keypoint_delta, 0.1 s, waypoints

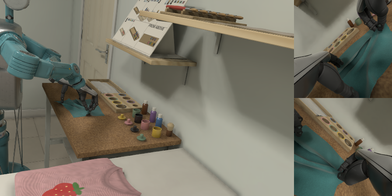R -227 527 1285, -1 100 0, 88 1 48, 0, tips 15 43 122, 21 55 125, 4 56 124. L -348 543 1423, 10 99 5, -87 11 -48, 88, tips 18 3 125, 21 -100 125, 4 -100 125. Base. Camera 563, 5 32 95, 99 -15 0

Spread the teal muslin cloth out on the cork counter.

R499500500502501500502500500t502509497i499491497m500498498 L495503497492500496506499503t499510497i500500500m500500500 B499500500
